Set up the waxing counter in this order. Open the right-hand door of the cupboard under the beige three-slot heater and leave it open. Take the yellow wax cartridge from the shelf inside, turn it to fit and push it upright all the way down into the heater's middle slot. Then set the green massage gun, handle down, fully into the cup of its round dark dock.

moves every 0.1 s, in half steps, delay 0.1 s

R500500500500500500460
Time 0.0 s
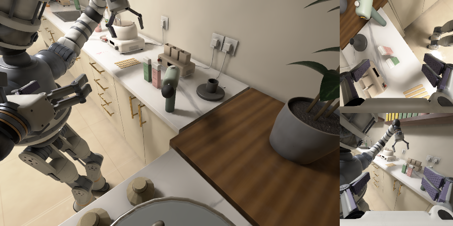C541 R439555340508507599599487493120e377576260 L460557451532590470405530490120e406551503

R508510510500502502460
R521526527497502506460
R536548548494506511500
R549564564493508517500
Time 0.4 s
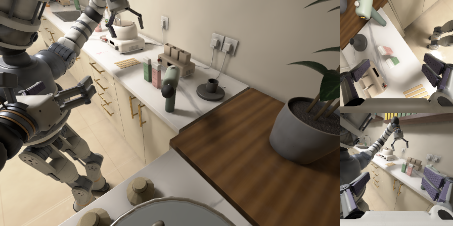C541 R441557342508508599599489493120e378575260 L460557451532590470405530490120e406551503

R555574572492514519460
R557576574492516521482
R553578573490520520500
R551582575488522518500
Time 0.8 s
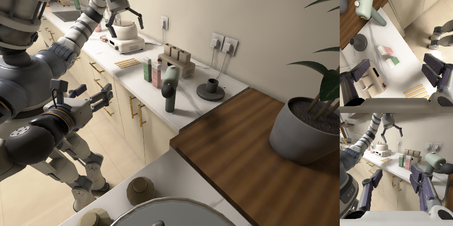C541 R451570355514514598599500486070e387570262 L460557451532590470405530490120e406551503

R544584576486526518500
R538586577486528518500
R530588577486530518500
R524590576484532517500
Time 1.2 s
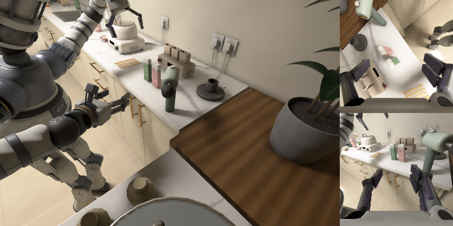C541 R461588372527525593594512469070e399563268 L460557451532590470405530490120e406551503

R516592576483534515500
R508592575481534515500
R500594575479534512500e595460608
R496596575477534512500
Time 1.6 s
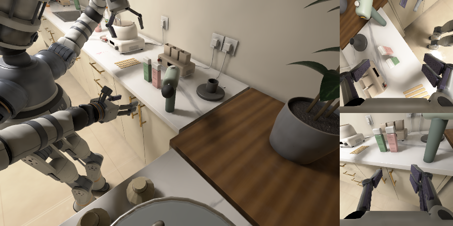C541 R464606387543539582584516448070e415557280 L460557451532590470405530490120e406551503

R490594573478534510500
R484596572477534512500
R480594571478534510500
R478594571476532510500
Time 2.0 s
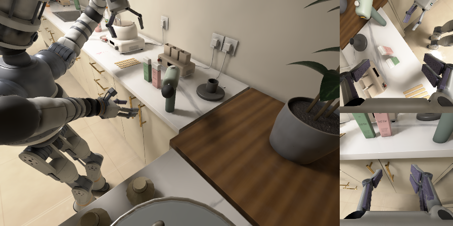C541 R462624401556553564569513429070e433553306 L460557451532590470405530490120e406551503

R478592571476532510500
R478592569476532510500e511538675
R487590567478530510500e502552649
R504582562482526509500e503580600
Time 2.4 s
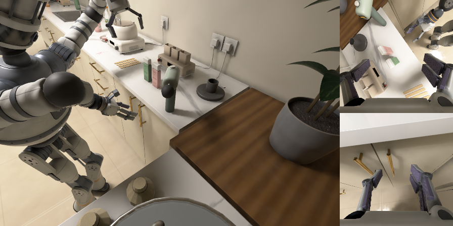C541 R459640413562564545554506416070e441559339 L460557451532590470405530490120e406551503

R525568550488518508500e511598547
R540550536e513594507
R542536523498502502500e512570492
R541526518
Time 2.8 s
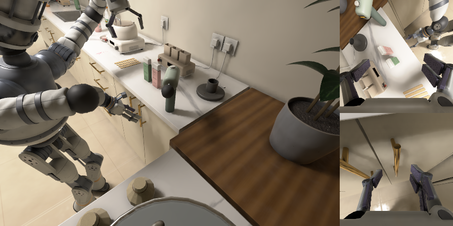C541 R463655424564571530543500410070e442576352 L460557451532590470405530490120e406551503

R532520514
R526514511e500524498
R517508507e501522494
Re501514496
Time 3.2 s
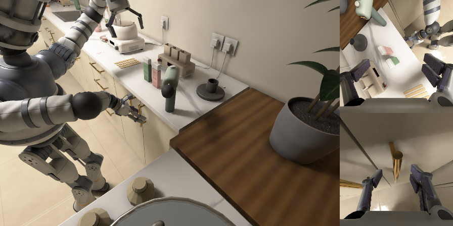C541 R469658426564571530543499410070e442582352 L460557451532590470405530490120e406551503

hold
hold
hold
R500500500500500500460
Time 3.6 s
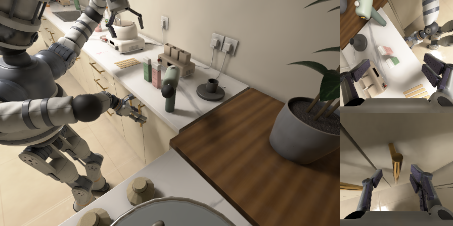C541 R469659427564571530543500410070e443584352 L460557451532590470405530490120e406551503

R500500500500500500460
R500500500500500500460
hold
R500500498500500500460
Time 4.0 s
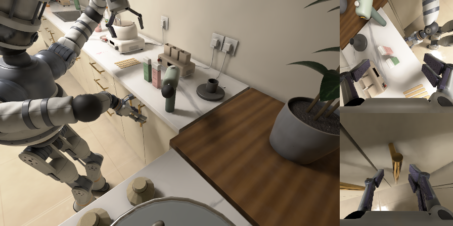C541 R469659427564571530543500410063e443584352 L460557451532590470405530490120e406551503

R500500500500500500460
hold
hold
hold
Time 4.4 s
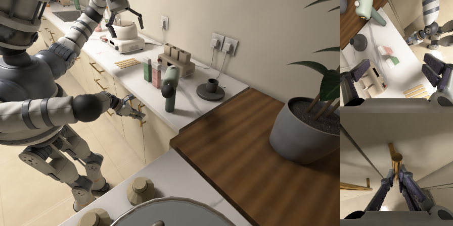C541 R469659427564571530543499410011e443584352 L460557451532590470405530490120e406551503

R500500500
hold
hold
R492502490502498502500
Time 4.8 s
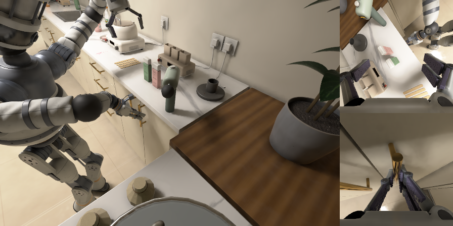C541 R469659427564571530543499410011e443584352 L460557451532590470405530490120e406551503

R482502478501496504500
R470502464498494508500
R463502452496494509500
R456502434493490513500
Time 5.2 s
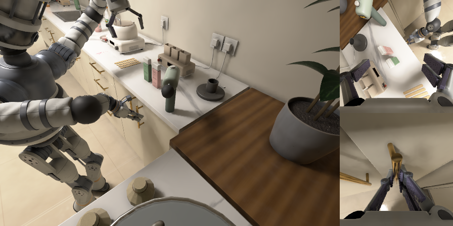C541 R466659423562572532547499412012e443583348 L460557451532590470405530490120e406551503

R450502421493488513500
R454502414493486515500
R458502410493486515500
R465502410493486515500e494466417
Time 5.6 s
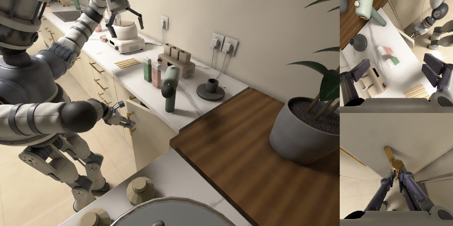C541 R457659407553577534555499416012e445579336 L460557451532590470405530490120e406551503

R469502406493486513500e488464416
R474504403491486513500
R478504402491486513500
R487504402491486513500
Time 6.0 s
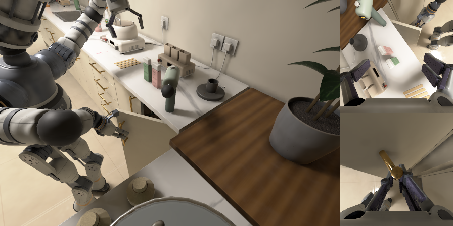C541 R452659389544582535563499422012e443572319 L460557451532590470405530490120e406551503

R491504400491486513500
R499504400494488509500
R505502401497488506500
R511502402499486504500
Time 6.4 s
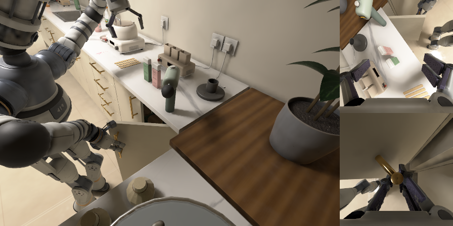C541 R452659370537586536571499429012e436565302 L460557451532590470405530490120e406551503

R517502403499486504500
R523502405498486502500
R529502406498486502500
R536502407498486502500
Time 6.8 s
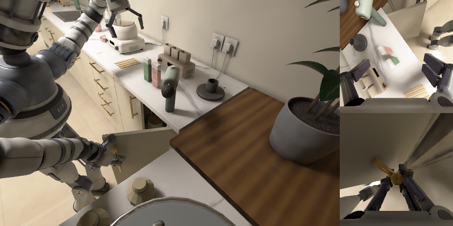C541 R456659352532586539578499437012e425559289 L460557451531590470405530490120e406551503

R540504412498486502500
R539502424498488502500
R532502441498492502500
R519502465
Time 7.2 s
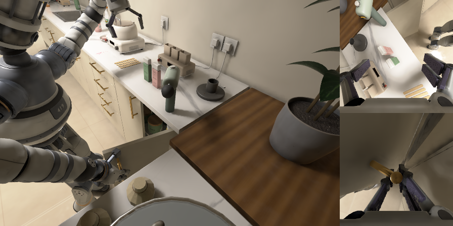C541 R463659338528586543583500445012e421552288 L460557451532590470405530490120e406551503

R505502483
hold
hold
R500500500500500500500
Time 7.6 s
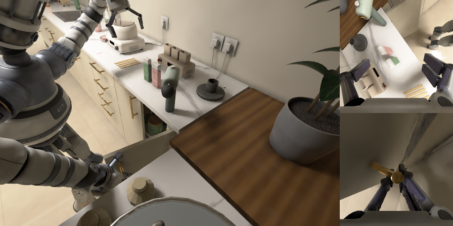C541 R466659334528586543584499446012e421551289 L460557451532590470405530490120e406551503

hold
hold
hold
R500500500500500500519 L500518480509504498460e513500494
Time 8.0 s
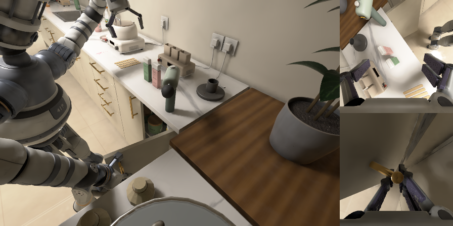C541 R466659334528586543584499446012e421551289 L460557451532590470405530490120e406551503

L500538457517508495460e522500490
L503560433526512493460
L505572422532516492500
L504582415534516490460
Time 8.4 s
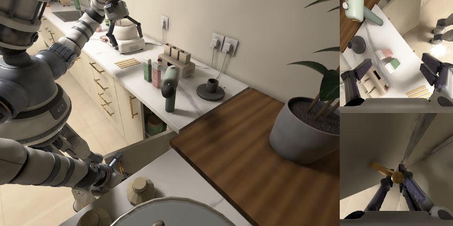C541 R466659334528586542584499446014e421551289 L460565442534592480406534499105e409550501

R497500495 L504588417534516490471
R481496474499500504500 L505590422534516490500
R461492450 L505592423535516488500
R445488438 L506594426535516488500
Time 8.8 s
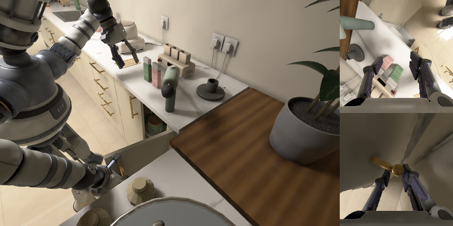C541 R464658331527587542584500446031e420551289 L461582427538592499409538518064e417544492

R435490445 L508598430535516488500
R434490452 L510600437535516488500
R434492461 L511604441535516486500e569498377
R454494475 L512606447535516486500
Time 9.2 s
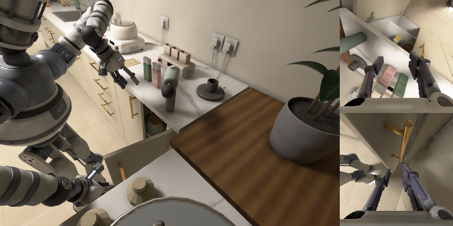C541 R452656321527586542584500446031e409547281 L463601414546587517415538536064e429538473

L515608456533516486500
L519612467533518486500
R500502500 L523612478531518486500
L526612491531520486500
